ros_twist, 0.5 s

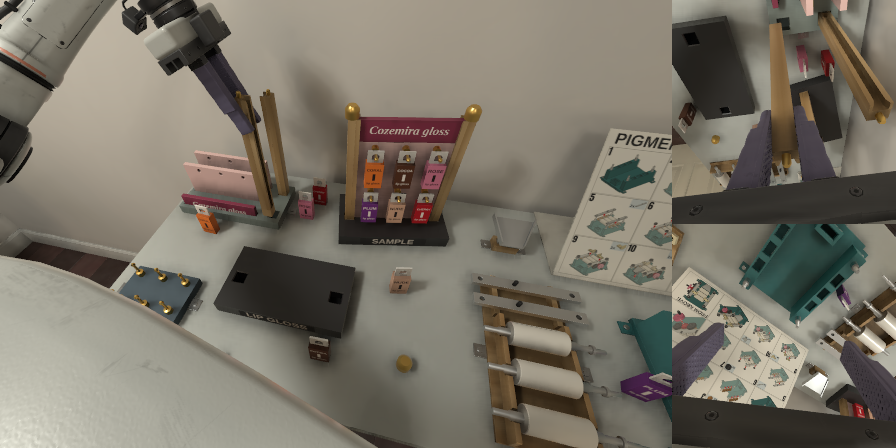R 510 -480 329, 28 19 -94, -70 71 -7, 128. L 492 399 279, 11 -41 -91, 96 27 0, 22. Base. Head 28 49. Camera 139 36 557, 58 31 -75, 47 -88 0

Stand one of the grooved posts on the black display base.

right_twist: {linear: {x: 0.000, y: 0.000, z: 0.000}, angular: {x: 0.00, y: 0.00, z: 0.00}}
right_gripper: {position: 0.128}
left_twist: {linear: {x: -0.233, y: -0.063, z: 0.018}, angular: {x: 0.01, y: 0.00, z: -0.02}}
left_gripper: {position: 0.000}
cmd_vel: {linear: {x: 0.000, y: 0.000}, angular: {z: 0.000}}
head: {pan: 0.00, tilt: 0.00}
